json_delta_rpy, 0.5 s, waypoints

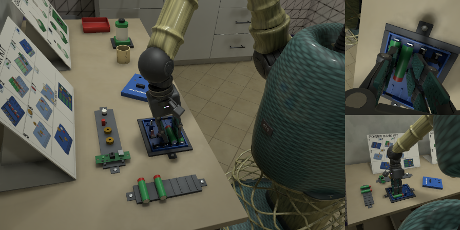R 512 -36 39, -25 0 -97, 97 0 -25, 27. Camera 743 566 609, -28 -73 -62, -95 29 9

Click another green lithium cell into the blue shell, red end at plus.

{"arm": {"position": {"x": -13.9, "y": 0.0, "z": 18.2}}}
